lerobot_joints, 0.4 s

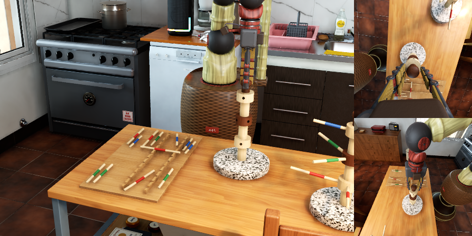R joints -16 11 21 78 0 69 -76, 612 173 328, 0 0 -100, 100 5 0, 46. Torso joints 177. Base. Camera 2093 287 795, -90 -21 -38, -23 97 0
{"j1.pos": -16.4, "j2.pos": 11.2, "j3.pos": 21.3, "j4.pos": 77.9, "j5.pos": 0.1, "j6.pos": 69.1, "j7.pos": -76.4, "grip.pos": 35, "t1.pos": 177.0, "forward.pos": 0.0, "left.pos": 0.0, "turn_left.pos": 0.0}

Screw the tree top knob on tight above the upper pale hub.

{"j1.pos": -16.4, "j2.pos": 11.4, "j3.pos": 21.3, "j4.pos": 77.7, "j5.pos": 0.1, "j6.pos": 69.3, "j7.pos": -76.2, "grip.pos": 5, "t1.pos": 177.0, "forward.pos": 0.0, "left.pos": -0.1, "turn_left.pos": 0.0}
